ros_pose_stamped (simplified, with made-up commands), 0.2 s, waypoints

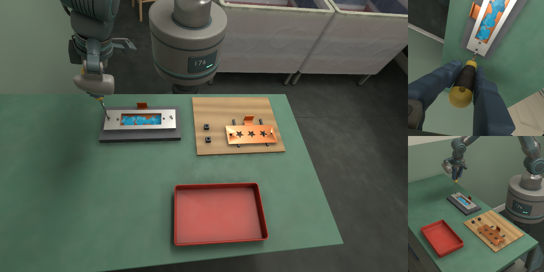R 381 -451 180, -13 -23 -96, 96 -26 -7, 30. Base. Camera 818 -426 604, -41 33 -85, 47 88 11
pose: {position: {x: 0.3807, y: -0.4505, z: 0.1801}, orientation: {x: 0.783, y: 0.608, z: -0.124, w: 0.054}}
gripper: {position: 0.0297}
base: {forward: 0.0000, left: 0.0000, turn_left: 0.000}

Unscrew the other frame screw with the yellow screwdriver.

pose: {position: {x: 0.3764, y: -0.4432, z: 0.1768}, orientation: {x: 0.617, y: 0.776, z: -0.103, w: 0.077}}
gripper: {position: 0.0002}
base: {forward: 0.0002, left: 0.0004, turn_left: 0.000}
